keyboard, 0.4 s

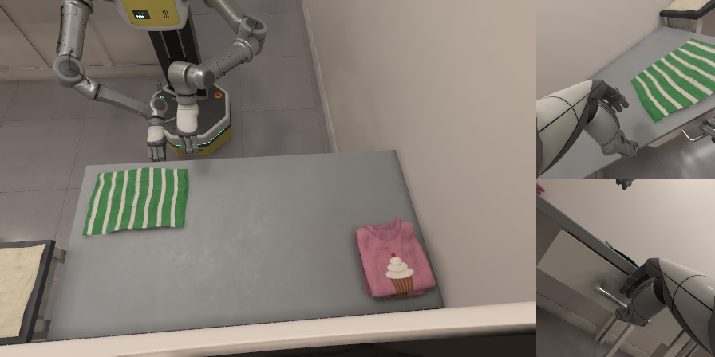R -425 1110 634, 4 80 -60, 6 -60 -80, 28, tips 15 29 134, 25 73 136, 6 73 136, -11 73 132. L -260 881 590, -6 100 5, -8 -5 100, 71, tips 12 -7 134, 25 -94 135, 6 -94 136, -12 -95 131. Base. Camera 1844, 3 89 45, 100 -3 0

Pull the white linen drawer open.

R> d1 f13 s10 x8 thumb 0 3 0 index 0 -5 -1 middle 0 -2 -1 ring 0 -1 0
